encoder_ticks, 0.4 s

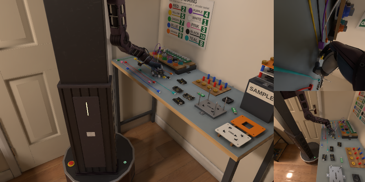R joints -4 -1 35 65 -60 -71 47, 147 -422 804, -74 -18 -65, 27 -96 -5, 11, tips 14 22 91, 14 56 92, 5 36 62, -8 34 55, -18 33 50. Torso joints 887. Base. Camera -1053 -221 1446, 85 -4 -53, -4 -100 1
2001,2038,2445,2782,1363,1245,2587,11,14,22,91,14,56,92,5,36,62,-8,34,55,-18,33,50,887,0,0,2048

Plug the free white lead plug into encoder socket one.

2001,2039,2445,2782,1363,1245,2587,2,14,27,91,15,49,92,5,36,63,-8,34,55,-17,33,50,887,0,0,2048
